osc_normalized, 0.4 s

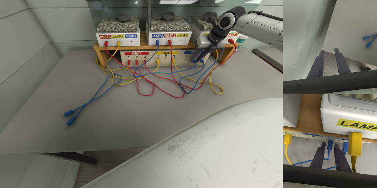R 484 -586 62, 35 -16 -92, -42 -91 0, 27. L 416 380 215, 38 0 -93, 0 -100 0, 30. Base. Head -27 51. Camera 138 -34 417, 56 -29 -78, -45 -89 0

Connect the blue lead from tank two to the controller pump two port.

[-0.017, 0.010, 0.045, -0.003, 0.003, -0.001, 0.53, 0.000, 0.000, 0.000, 0.000, 0.000, 0.000, 0.52, 0.000, 0.000, 0.000, 0.000, 0.000]
